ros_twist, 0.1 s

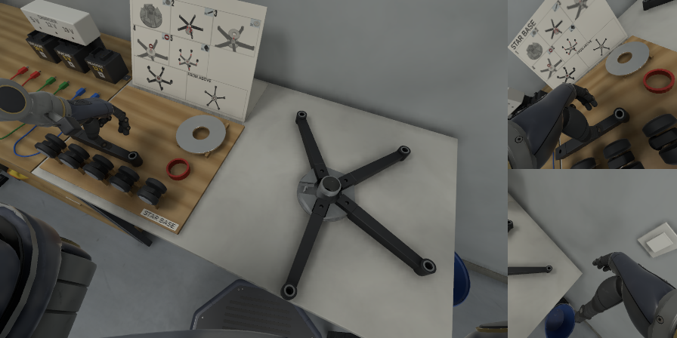R 462 -427 314, 0 0 -100, 100 0 0, 96, tips 15 -12 123, 21 106 124, 4 106 125, -13 107 122, -28 104 102. L 439 417 85, 0 -1 -100, -95 31 0, 37, tips 15 -21 124, 24 -72 125, 7 -73 125, -10 -40 66, -22 -39 59. Base. Head 9 58. Camera 100 11 572, 52 8 -85, 16 -99 0

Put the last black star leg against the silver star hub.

right_twist: {linear: {x: 0.000, y: 0.000, z: 0.000}, angular: {x: 0.00, y: 0.00, z: 0.00}}
right_gripper: {position: 0.096}
right_thumb: {thumb_x: 0.000, thumb_y: 0.000, thumb_z: 0.000}
right_index: {index_x: 0.000, index_y: 0.000, index_z: 0.000}
right_middle: {middle_x: 0.000, middle_y: 0.000, middle_z: 0.000}
right_ring: {ring_x: 0.000, ring_y: 0.000, ring_z: 0.000}
right_little: {little_x: 0.000, little_y: 0.000, little_z: 0.000}
left_twist: {linear: {x: -0.001, y: 0.118, z: -0.050}, angular: {x: -0.07, y: -0.01, z: 0.14}}
left_gripper: {position: 0.037}
left_thumb: {thumb_x: 0.000, thumb_y: 0.000, thumb_z: 0.000}
left_index: {index_x: 0.000, index_y: 0.000, index_z: 0.000}
left_middle: {middle_x: 0.000, middle_y: 0.000, middle_z: 0.000}
left_ring: {ring_x: 0.000, ring_y: 0.000, ring_z: 0.000}
left_little: {little_x: 0.000, little_y: 0.000, little_z: 0.000}
cmd_vel: {linear: {x: 0.000, y: 0.000}, angular: {z: 0.00}}
head: {pan: 0.00, tilt: 0.00}
